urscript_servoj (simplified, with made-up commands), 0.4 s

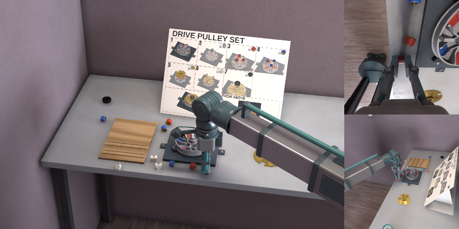R joints 32 92 147 84 0 -92 -38, 635 -367 31, 0 0 -100, 10 -100 0, 14. Torso joints 525. Base. Camera 457 972 1185, 17 -80 -58, -98 -20 0
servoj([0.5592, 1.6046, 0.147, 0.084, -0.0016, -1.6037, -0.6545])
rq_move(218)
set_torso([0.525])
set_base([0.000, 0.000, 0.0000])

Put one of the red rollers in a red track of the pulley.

servoj([0.5968, 1.6706, 0.165, 0.102, -0.0019, -1.6683, -0.6644])
rq_move(255)
set_base([0.000, 0.000, -0.0001])
